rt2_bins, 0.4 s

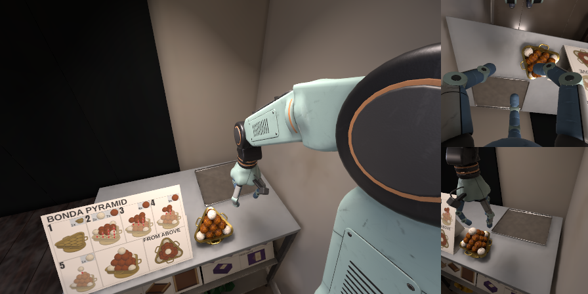R 350 -75 254, 0 0 -100, 51 86 0, 69, tips 0 -43 146, 37 21 146, -37 21 146. Base. Camera 49 170 739, 72 -37 -59, -46 -89 0

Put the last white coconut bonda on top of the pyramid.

0 126 125 129 128 128 128 130 128 128 128 128 128 128 128 128 128 128 128 128
